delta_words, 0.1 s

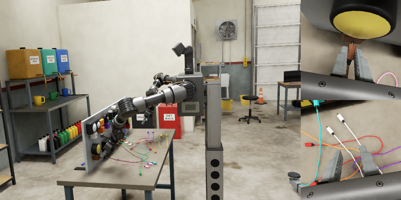R -95 598 2266, -50 86 8, 16 0 99, 33. L -369 688 1758, -58 80 13, 21 0 98, 14. Base. Camera 1584, -1 17 98, 100 5 0

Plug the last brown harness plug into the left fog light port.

R left 2 down 1 tipaway 0 L left 17 away 3 tipleft 1 close 7
